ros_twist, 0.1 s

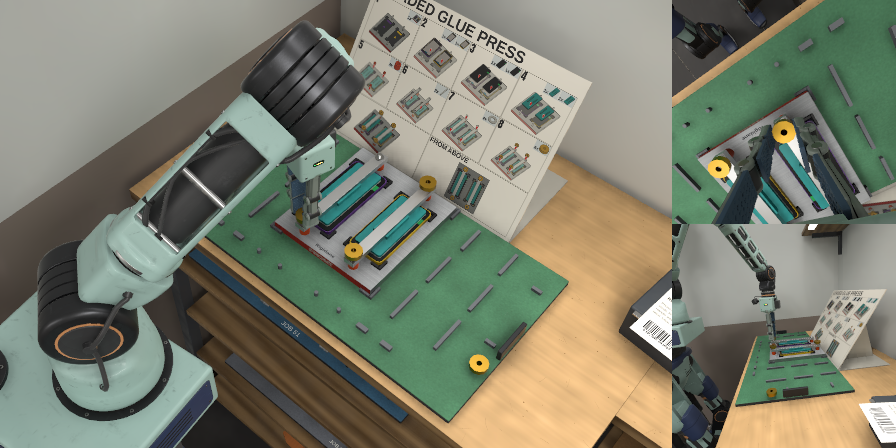R 448 5 85, 0 0 -100, 41 91 0, 27. Base. Camera -250 -516 1137, 52 34 -78, 56 -83 1

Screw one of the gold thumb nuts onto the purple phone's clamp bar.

twist: {linear: {x: 0.000, y: 0.000, z: 0.000}, angular: {x: 0.01, y: -0.01, z: -2.21}}
gripper: {position: 0.019}
cmd_vel: {linear: {x: 0.000, y: 0.000}, angular: {z: 0.00}}
